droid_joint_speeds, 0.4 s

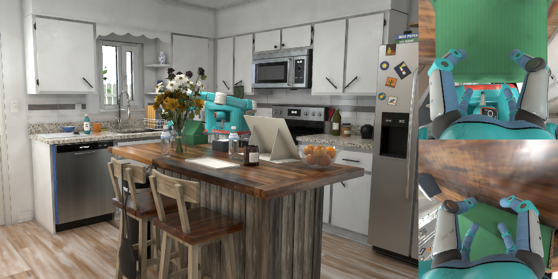R joints 91 43 -97 71 -35 57 -14, 535 -86 1007, -13 62 -78, -81 -52 -28, 58, tips 0 -35 124, 36 0 123, 0 36 124, -35 0 124. L joints 105 14 -70 62 -62 103 25, 398 -52 1136, -30 1 -95, 63 -75 -21, 96, tips 0 55 123, 55 0 123, 0 -54 123, -55 0 123. Torso joints 489. Base. Camera 2505 2228 1340, -70 -70 -12, -70 71 0

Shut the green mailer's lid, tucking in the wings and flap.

[0.01, 0.01, 0.00, 0.05, -0.01, -0.02, 0.01, 0.54, 0.000, 0.000, 0.000, 0.000, 0.000, 0.000, 0.000, 0.000, 0.000, 0.000, 0.000, 0.000, -0.06, 0.15, -0.10, 0.62, -0.25, -0.36, 0.38, 0.23, 0.000, 0.000, 0.000, 0.000, 0.000, 0.000, 0.000, 0.000, 0.000, 0.000, 0.000, 0.000, 0.000, 0.000, 0.000, 0.000]
